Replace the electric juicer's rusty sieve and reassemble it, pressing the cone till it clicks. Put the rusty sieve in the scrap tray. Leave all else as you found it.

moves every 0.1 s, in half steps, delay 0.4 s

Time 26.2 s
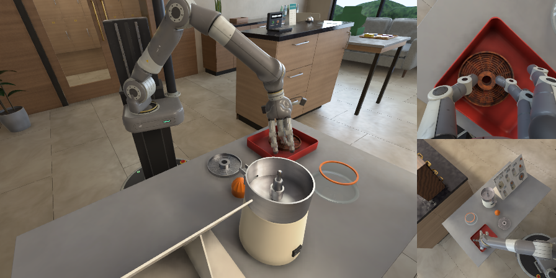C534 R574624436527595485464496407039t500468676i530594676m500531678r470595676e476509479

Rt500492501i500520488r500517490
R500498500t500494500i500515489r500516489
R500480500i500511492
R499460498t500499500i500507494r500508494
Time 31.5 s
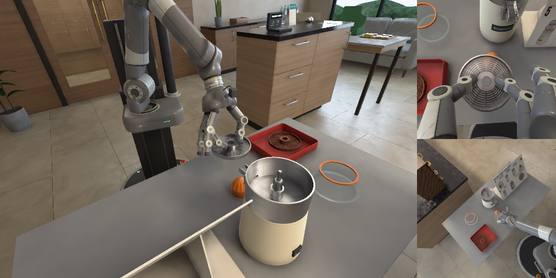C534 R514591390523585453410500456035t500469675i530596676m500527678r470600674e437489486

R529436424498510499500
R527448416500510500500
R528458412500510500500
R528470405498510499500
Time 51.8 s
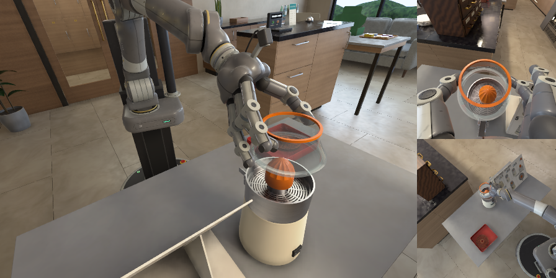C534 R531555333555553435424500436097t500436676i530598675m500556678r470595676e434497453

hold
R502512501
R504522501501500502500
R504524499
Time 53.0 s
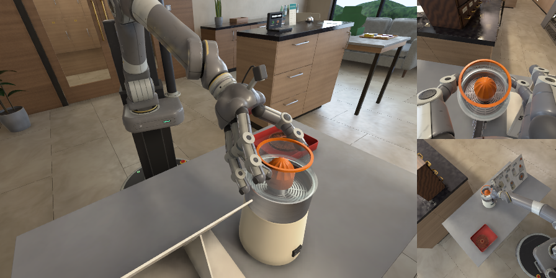C534 R532566332554553435424500436097t500436676i530598675m500556678r470595676e436499451

hold
hold
R498500501
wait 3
Rt500509501m500487500
Rt500499500m500499500
Rt500499500m500501500
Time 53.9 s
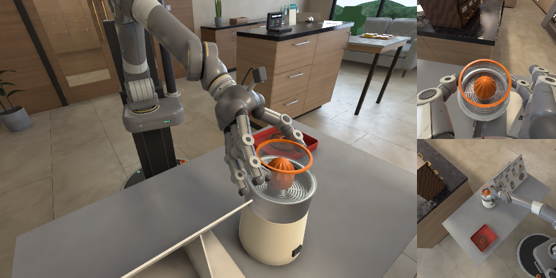C534 R531566332554553435424500435099t500434676i530598675m500557678r470595676e436499451

Rt500498500m500503500
hold
Rm500501500
R497492503t500489501i500509495m500513500r500510495
R491474511t500481502i500516491m500524500r500519489
R478452525i500520487m500524501r500520488
R467438540t500490500i500516488m500519499r500518488
R459434548t500492498i500508493
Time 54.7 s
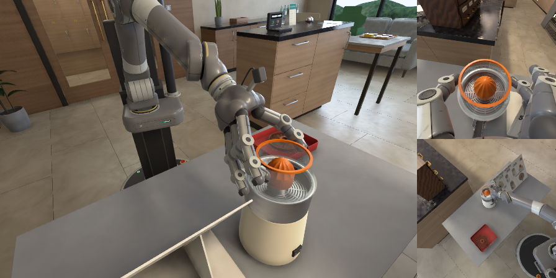C534 R531566333554553435424500435109t500430677i530600674m500562678r470597675e435498451

R456438551i500505496r500507494
R461450546i500503497r500504497
R472464533t500497499i500506494
R484482519i500505496
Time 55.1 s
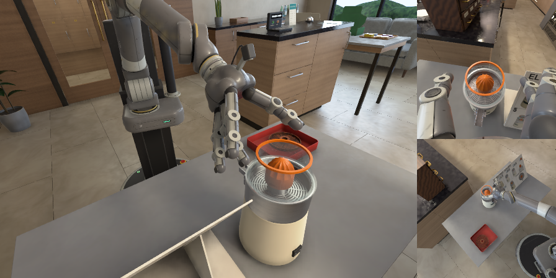C534 R525553341554553435423500436152t500412677i530619662m500590678r470621661e429492462

R494494508t500499500i500506495
Ri500503497
Ri500504496
Ri500502498
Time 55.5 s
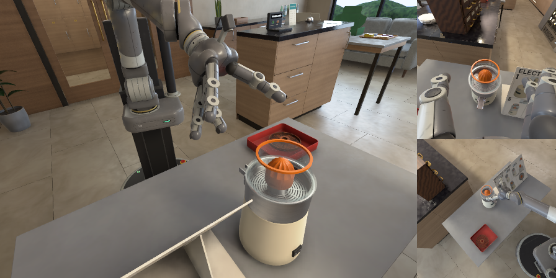C534 R518545348554553435424500436152t500407676i530619662m500591678r470624657e424489472

hold
hold
hold
hold
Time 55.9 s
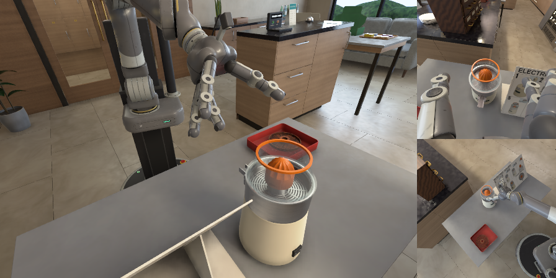C534 R518545349554553435424500435152t500407676i530624658m500591678r470624657e423489472

hold
hold
hold
hold
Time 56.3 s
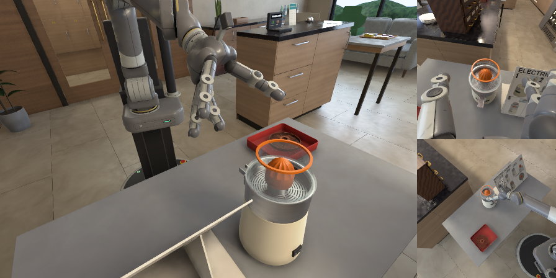C534 R518545349554553435424500435152t500407676i530624657m500591678r470624657e423489472

hold
hold
hold
hold
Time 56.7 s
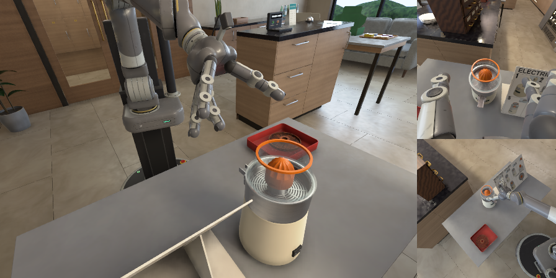C534 R518545349554553435424500435152t500407676i530624657m500591678r470624657e423489472

done
